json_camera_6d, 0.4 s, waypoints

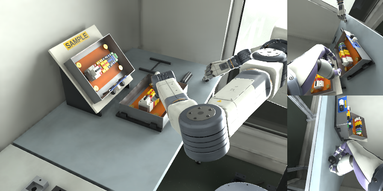R 347 -94 1521, -45 33 83, -82 20 -53, 21, tips 15 22 124, 15 72 126, 7 44 74, -10 40 66, -21 39 59. L 51 -2 1103, -39 48 79, -47 63 -61, 20, tips 15 -23 124, 15 -72 125, 7 -44 74, -10 -40 66, -21 -39 60. Base. Camera 837, 0 -81 -59
{"right": {"position": [0.347, -0.094, 1.521], "rotation": [0.338, 0.923, -0.186, -0.825, 0.196, -0.530], "gripper": 0.021, "thumb": [0.015, 0.022, 0.124], "index": [0.015, 0.072, 0.126], "middle": [0.007, 0.044, 0.074], "ring": [-0.010, 0.040, 0.066], "little": [-0.021, 0.039, 0.059]}, "left": {"position": [0.051, -0.002, 1.103], "rotation": [0.792, 0.610, 0.018, -0.473, 0.633, -0.613], "gripper": 0.020, "thumb": [0.015, -0.023, 0.124], "index": [0.015, -0.072, 0.125], "middle": [0.007, -0.044, 0.074], "ring": [-0.010, -0.040, 0.066], "little": [-0.021, -0.039, 0.060]}, "base": [0.000, 0.000, 0.000]}

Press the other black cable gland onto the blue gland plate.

{"right": {"position": [0.347, -0.090, 1.523], "rotation": [0.338, 0.923, -0.186, -0.825, 0.195, -0.530], "gripper": 0.016, "thumb": [0.015, 0.026, 0.125], "index": [0.015, 0.065, 0.126], "middle": [0.006, 0.043, 0.073], "ring": [-0.010, 0.041, 0.066], "little": [-0.021, 0.038, 0.059]}, "left": {"position": [0.051, -0.002, 1.103], "rotation": [0.800, 0.600, 0.014, -0.469, 0.639, -0.610], "gripper": 0.020, "thumb": [0.015, -0.023, 0.124], "index": [0.016, -0.072, 0.125], "middle": [0.007, -0.044, 0.074], "ring": [-0.010, -0.040, 0.066], "little": [-0.021, -0.039, 0.059]}, "base": [0.000, 0.000, 0.000]}
